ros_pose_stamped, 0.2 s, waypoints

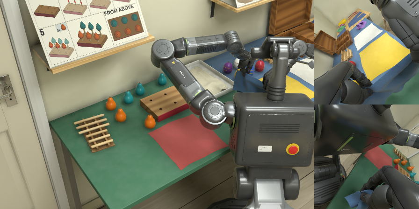R 299 -66 137, 0 0 -100, -59 80 0, 0, tips 16 40 124, 21 52 126, 5 52 126, -13 47 122, -28 50 110. L 438 37 155, 1 0 -100, -59 81 -1, 0, tips 15 -41 124, 23 -51 126, 7 -49 125, -12 -47 121, -28 -49 110. Base. Camera -971 414 1083, 78 2 -62, 2 -100 0
right_pose: {position: {x: 0.2986, y: -0.0663, z: 0.1367}, orientation: {x: -0.313, y: 0.950, z: 0.000, w: 0.000}}
right_gripper: {position: 0.0000}
right_thumb: {thumb_x: 0.0160, thumb_y: 0.0400, thumb_z: 0.1242}
right_index: {index_x: 0.0212, index_y: 0.0524, index_z: 0.1263}
right_middle: {middle_x: 0.0048, middle_y: 0.0515, middle_z: 0.1259}
right_ring: {ring_x: -0.0128, ring_y: 0.0471, ring_z: 0.1219}
right_little: {little_x: -0.0281, little_y: 0.0498, little_z: 0.1096}
left_pose: {position: {x: 0.4383, y: 0.0369, z: 0.1550}, orientation: {x: -0.311, y: 0.950, z: -0.002, w: 0.004}}
left_gripper: {position: 0.0000}
left_thumb: {thumb_x: 0.0153, thumb_y: -0.0412, thumb_z: 0.1244}
left_index: {index_x: 0.0226, index_y: -0.0509, index_z: 0.1259}
left_middle: {middle_x: 0.0066, middle_y: -0.0493, middle_z: 0.1254}
left_ring: {ring_x: -0.0124, ring_y: -0.0470, ring_z: 0.1211}
left_little: {little_x: -0.0278, little_y: -0.0486, little_z: 0.1095}
base: {forward: 0.0000, left: 0.0000, turn_left: 0.000}

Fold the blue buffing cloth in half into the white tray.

right_pose: {position: {x: 0.2980, y: -0.0657, z: 0.1168}, orientation: {x: -0.311, y: 0.951, z: 0.004, w: 0.000}}
right_thumb: {thumb_x: 0.0210, thumb_y: 0.0775, thumb_z: 0.1026}
right_index: {index_x: 0.0187, index_y: 0.0283, index_z: 0.1147}
right_middle: {middle_x: 0.0049, middle_y: 0.0411, middle_z: 0.1199}
right_ring: {ring_x: -0.0127, ring_y: 0.0476, ring_z: 0.1217}
right_little: {little_x: -0.0277, little_y: 0.0499, little_z: 0.1096}
left_pose: {position: {x: 0.4373, y: 0.0352, z: 0.1326}, orientation: {x: -0.311, y: 0.950, z: -0.002, w: 0.003}}
left_thumb: {thumb_x: 0.0203, thumb_y: -0.0797, thumb_z: 0.1023}
left_index: {index_x: 0.0186, index_y: -0.0265, index_z: 0.1137}
left_middle: {middle_x: 0.0048, middle_y: -0.0377, middle_z: 0.1192}
left_ring: {ring_x: -0.0124, ring_y: -0.0474, ring_z: 0.1211}
left_little: {little_x: -0.0277, little_y: -0.0485, little_z: 0.1095}
base: {forward: 0.0006, left: -0.0006, turn_left: 0.000}
